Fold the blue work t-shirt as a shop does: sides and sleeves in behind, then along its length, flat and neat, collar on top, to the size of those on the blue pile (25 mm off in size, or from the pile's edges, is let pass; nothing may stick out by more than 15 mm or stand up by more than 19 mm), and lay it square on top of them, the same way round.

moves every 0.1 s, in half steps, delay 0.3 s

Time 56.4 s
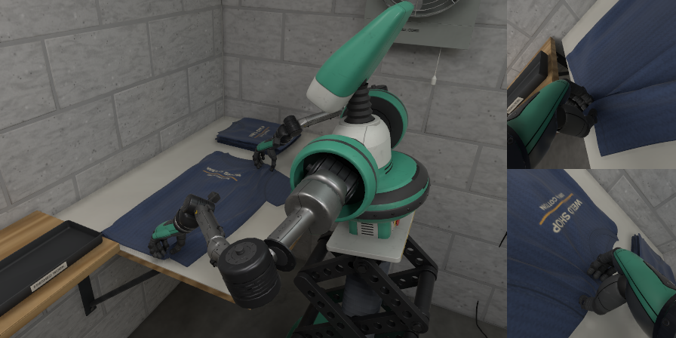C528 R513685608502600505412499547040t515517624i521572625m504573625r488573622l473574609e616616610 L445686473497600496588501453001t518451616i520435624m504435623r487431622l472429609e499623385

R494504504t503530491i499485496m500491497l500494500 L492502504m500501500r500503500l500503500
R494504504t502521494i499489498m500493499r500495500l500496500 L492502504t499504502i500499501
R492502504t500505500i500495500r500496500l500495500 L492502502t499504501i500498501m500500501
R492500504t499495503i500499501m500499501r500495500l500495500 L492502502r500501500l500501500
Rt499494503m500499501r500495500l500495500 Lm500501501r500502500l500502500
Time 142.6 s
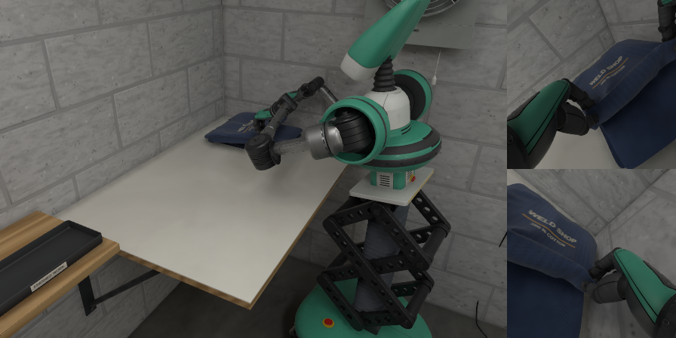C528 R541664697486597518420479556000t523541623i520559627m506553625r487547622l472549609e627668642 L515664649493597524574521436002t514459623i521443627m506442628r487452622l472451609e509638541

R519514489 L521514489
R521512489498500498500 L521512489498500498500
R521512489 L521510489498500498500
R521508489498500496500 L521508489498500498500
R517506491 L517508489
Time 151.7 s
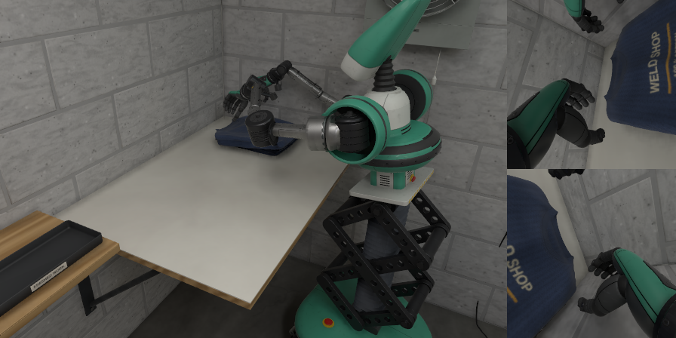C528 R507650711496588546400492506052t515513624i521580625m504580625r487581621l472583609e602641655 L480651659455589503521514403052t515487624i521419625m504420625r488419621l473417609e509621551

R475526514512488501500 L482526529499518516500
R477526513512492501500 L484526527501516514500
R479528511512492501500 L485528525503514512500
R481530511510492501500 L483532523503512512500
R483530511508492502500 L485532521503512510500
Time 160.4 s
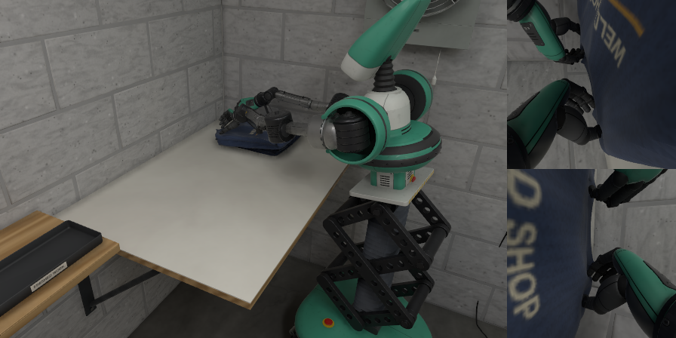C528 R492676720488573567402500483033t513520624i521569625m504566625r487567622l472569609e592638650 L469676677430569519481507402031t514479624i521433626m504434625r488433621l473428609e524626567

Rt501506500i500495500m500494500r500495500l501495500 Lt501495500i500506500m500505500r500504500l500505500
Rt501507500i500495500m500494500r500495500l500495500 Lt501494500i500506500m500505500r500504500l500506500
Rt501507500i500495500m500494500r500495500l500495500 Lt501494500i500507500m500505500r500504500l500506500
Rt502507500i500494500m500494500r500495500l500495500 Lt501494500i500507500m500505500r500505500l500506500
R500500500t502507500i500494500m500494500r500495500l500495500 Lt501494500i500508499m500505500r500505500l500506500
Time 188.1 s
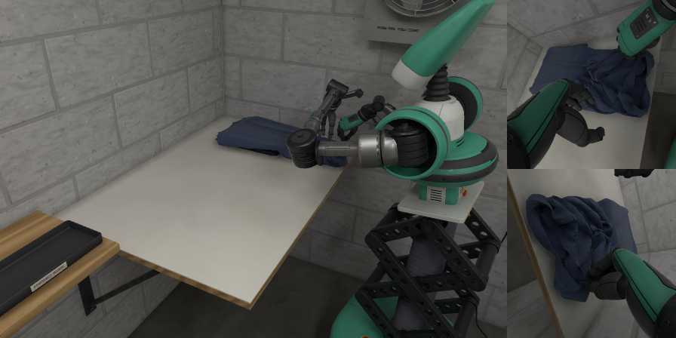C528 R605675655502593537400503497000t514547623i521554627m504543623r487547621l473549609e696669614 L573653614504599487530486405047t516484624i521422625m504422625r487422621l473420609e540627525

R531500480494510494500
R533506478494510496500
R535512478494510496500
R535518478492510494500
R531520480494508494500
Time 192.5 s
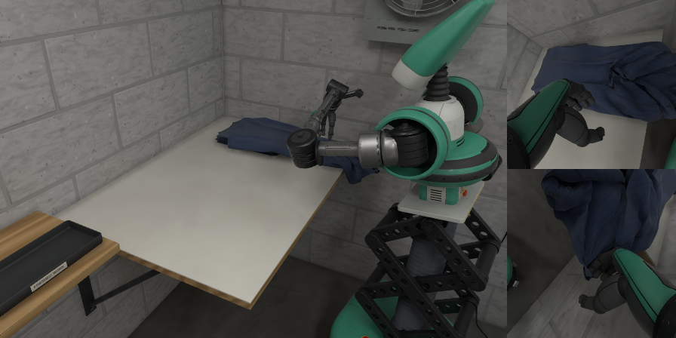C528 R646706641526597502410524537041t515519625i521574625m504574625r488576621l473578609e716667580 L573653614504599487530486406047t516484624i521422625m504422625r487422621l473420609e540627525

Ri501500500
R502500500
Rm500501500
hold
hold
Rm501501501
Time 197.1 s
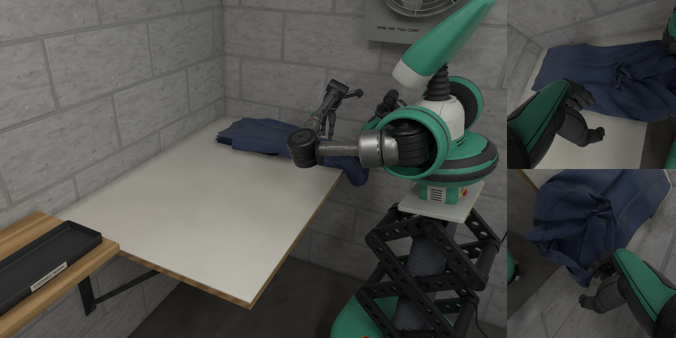C528 R633677643536593502412533533041t515519625i521575626m504575625r488576621l473578609e696673605 L573653614504599487530486405047t516484624i521422625m504422625r487422621l473420609e540627524

Ri500506500
hold
Ri500504500
Ri500505500
hold
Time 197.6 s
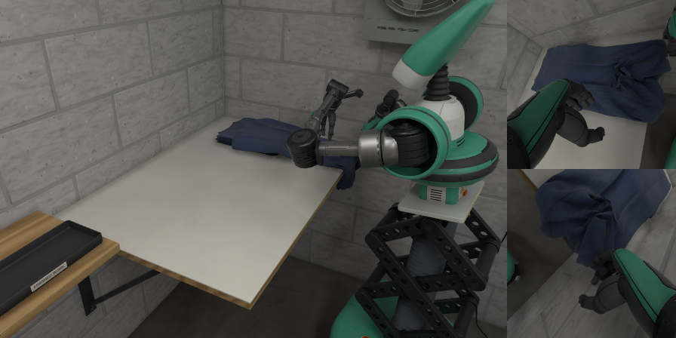C528 R633677643536593502412533533042t515519625i521593626m504559626r488576621l473578609e696673606 L573653614504599487530486405047t516484624i521422625m504422625r487422621l473420609e540627524

Ri500505499
Ri501507498
Ri501507498
hold
hold
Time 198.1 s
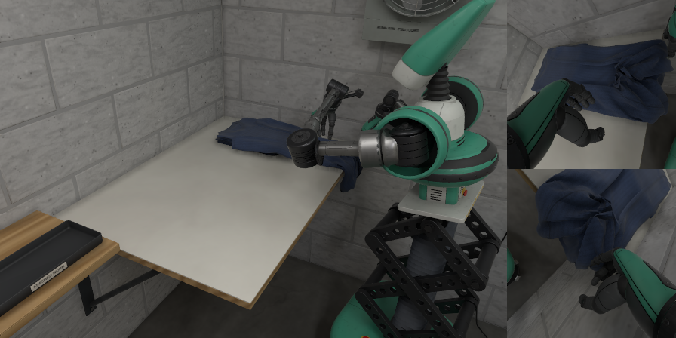C528 R633677643536593502412533533046t515519625i521601626m504558626r488576621l473578609e696673605 L573653614504599487530486405047t516484624i521422625m504422625r487422621l473420609e540627524

hold
hold
hold
hold
hold
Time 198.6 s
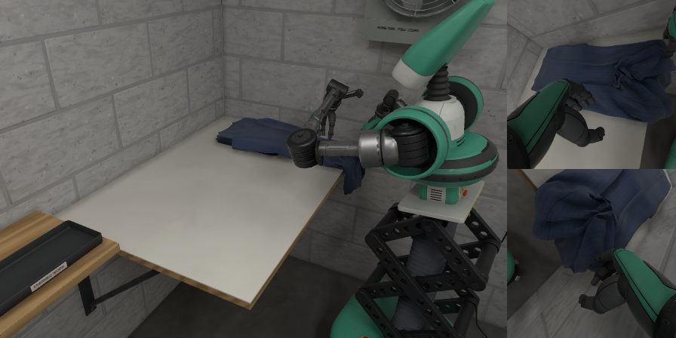C528 R633677643536593502412533533048t515519625i521606624m504558626r488576621l473578609e696673605 L573653614504599487530486405047t516484624i521422625m504422625r487422621l473420609e540627524

hold
hold
hold
hold
hold
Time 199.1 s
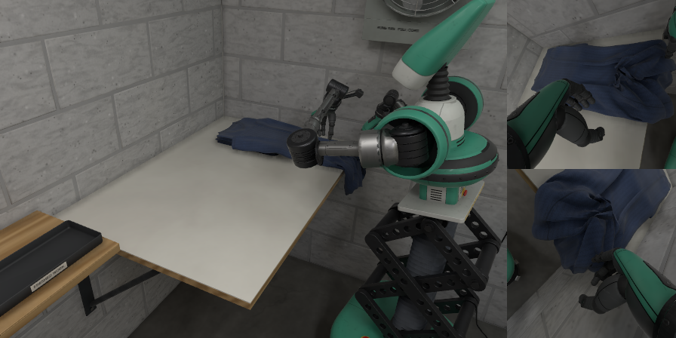C528 R633677643536593502412533533048t515519625i521606624m504558626r488576621l473578609e696673605 L573653614504599487530486405047t516484624i521422625m504422625r487422621l473420609e540627524

hold
hold
hold
hold
hold
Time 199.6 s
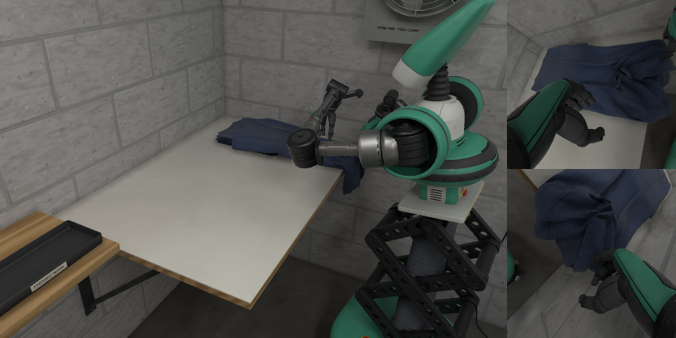C528 R633677643536593502412533533048t515519625i521606624m504558626r488576621l473578609e696673605 L573653614504599487530486405047t516484624i521422625m504422625r487422621l473420609e540627524

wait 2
B498506500
B495518500
B492530500
R495494490502500500500 B491537500
B490539501
B491534501
B494523500
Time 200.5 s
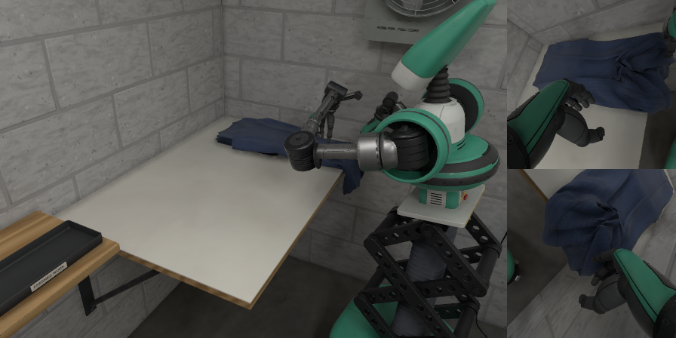C528 R629677635536593502412533533048t515519625i521606624m504558626r488576621l473578609e693673599 L570653605504599487530486406047t516484624i521422625m504422625r487422621l473420609e538627518

hold
hold
hold
hold
hold
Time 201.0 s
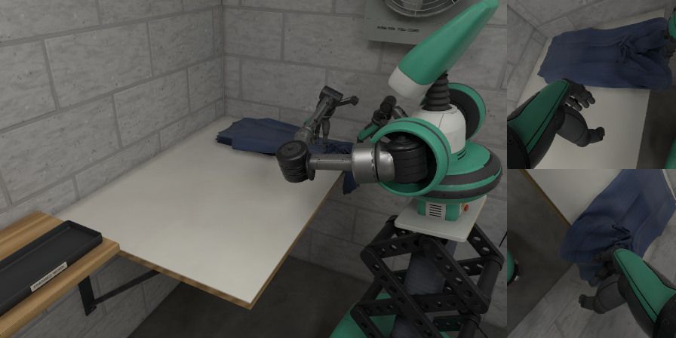C528 R624677623536593502412533533048t515519625i521606624m504558626r488576621l473578609e687673585 L564653593504599487530487405047t516484624i521422625m504422625r487422621l473420609e531627504

R496492498500500502500t500494500i500484503m500517501r500506500l500506500e502496506 L494498496t499503500i500497500m500497500r500497500l500496500
R494484502500500506500t500488500i500483502m500528500r500511500l500509501e507494512 L488498501t499505500i500495500m500495500r500495500
R488472505503500512500e509490517 L476498499502502500500l500496500
R482462501503500518500i500494499m501515499r500506500l501503500e509486521 L464498498t500503500l500497500
R474450500503502524500l500502499e512482527 L454496495502502502500
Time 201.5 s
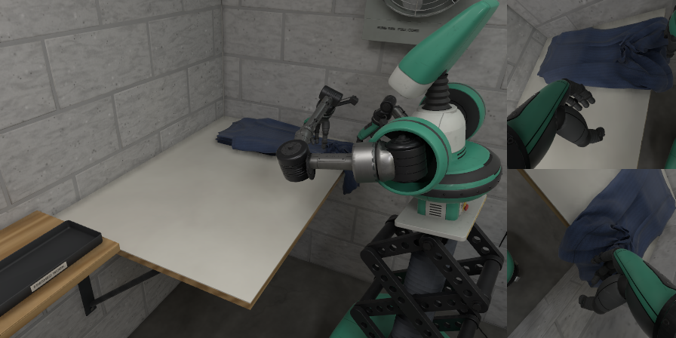C528 R623676623535594502411532533051t515516625i521597626m503566626r488579621l472581609e688672586 L564653593504599487530486406050t515486624i521421626m504421625r487420621l473418609e531627504

R468446500504502528500e516478531 L447496493504502502500
R464446500504502528500e518474529 L444496495504502500500
R462450498504502528500l500501500e505484520 L442496496504504500500
R458456499503500524500e487496517 L440494496504504502500
R454464497501500520500e473500522 L440498494
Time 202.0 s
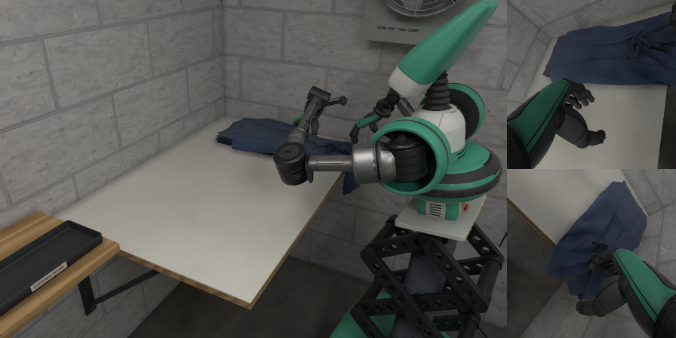C528 R616664624515599505407512535065t515507625i521587626m504587626r488587621l472588609e691668592 L552652592503599490528489405057t515489624i521417625m504417625r487417621l472414609e529627499

R450464497501500516500e466496528 L440494496504502502500
R450466495503500514500 L440496496504504502500
R448466495503500512500 L442496496504504500500
R445468493503500512500 L441496494504502500500
R441468492503500514500 L442494496504502502500
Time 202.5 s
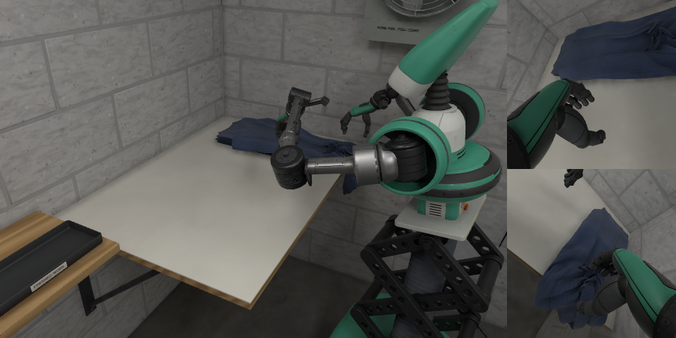C528 R601652623495600508407493535065t515507625i521587626m504587626r488587621l472589609e685665601 L534651591502600493525492403057t515489624i521417625m504417625r487417621l472414609e526626491

R439470490501500514500 L440496496504502502500
R437472488501500514500 L440494496504502502500
R437476488503500514500 L441496494504504502500
R435478486503500514500 L441496494
R433480486503500514500 L441496494504502502500
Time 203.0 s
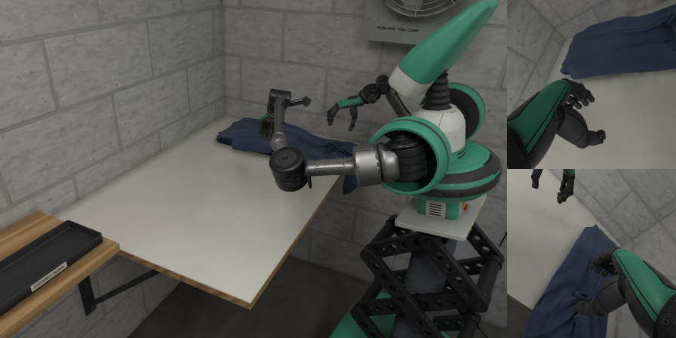C528 R587645622485598510408483535065t515507625i521587626m504587626r488587621l472589609e675663607 L520650590502600496522495403057t515489624i521417625m504417625r487417621l472414609e526626488

R431484486503500512500 L442494496504502502500
R433488484501500512500 L446496495502502502500
R439492484501500512500 L454496497502502502500
R449494487503500510500 L460496496504502502500
R463496490502500508500 L472496498
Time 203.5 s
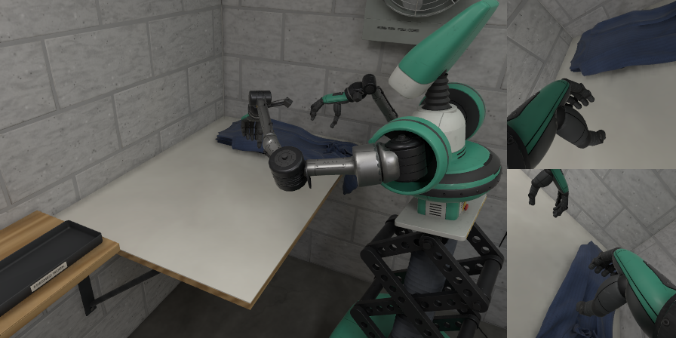C528 R568639618475596512410472535065t515507625i521587626m504587626r488587621l472589609e661661610 L504649589501600498520498402057t515489624i521417625m504417625r487417621l472414609e525625487

R478498493 L484498499
R490500497 L494500500
hold
hold
hold
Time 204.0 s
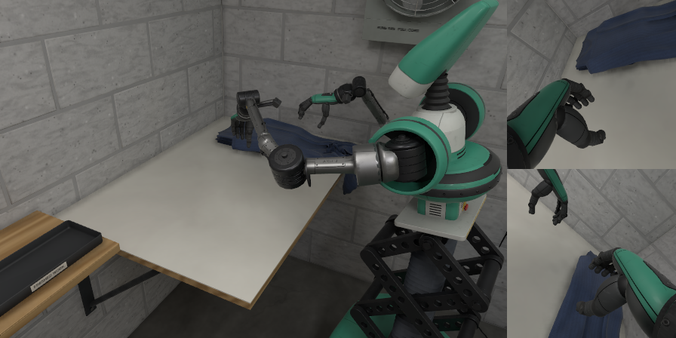C528 R557639615469594513412466534065t515507625i521587626m504587626r488587621l472589609e653661609 L496649589500600500518500402057t515489624i521417625m504417625r487417621l472414609e525624488

hold
hold
R502498502
hold
hold
R500500500
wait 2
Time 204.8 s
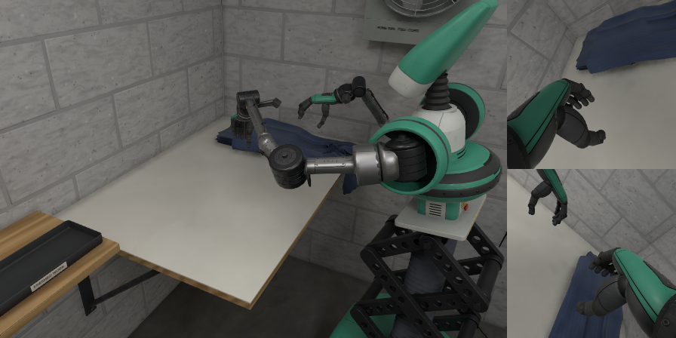C528 R557638616468594513412466534065t515507625i521587626m504587626r488587621l472589609e652661609 L496649589500600500518500402057t515489624i521417625m504417625r487417621l472414609e525624488

B503501496
B509503490
L498500500 B516505484
B522506479
B527507473
B531509468
B534510465
B536510464
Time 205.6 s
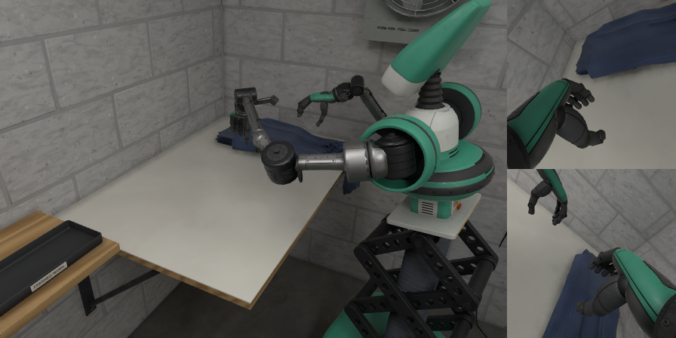C528 R556638621469594514414466538065t515507625i521587626m504587626r488587621l472589609e651661611 L494648597500600501514501401057t515489624i521417625m504417625r487417621l472414609e518624496

B536510464
L500500502 B535510465
B533509467
B529508471
B524507476
